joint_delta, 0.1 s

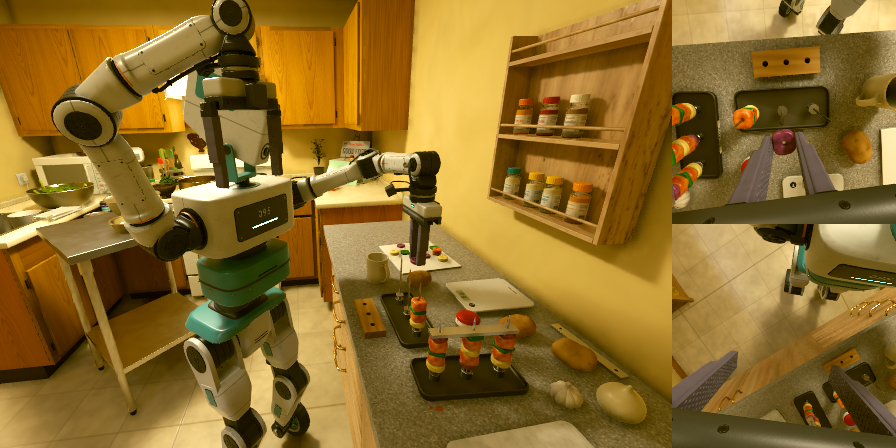R joints 169 23 -128 74 -26 115 -139, 323 -185 1384, 0 0 -100, 0 100 0, 128. L joints 114 24 -102 67 -69 97 -94, 551 169 1112, 0 0 -100, -70 71 0, 32. Torso joints 390. Base. Camera 779 -590 1487, -51 79 -33, 84 54 -2

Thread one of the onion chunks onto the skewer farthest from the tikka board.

R500501500500500500500500 L480404510391494506460498 B500500500
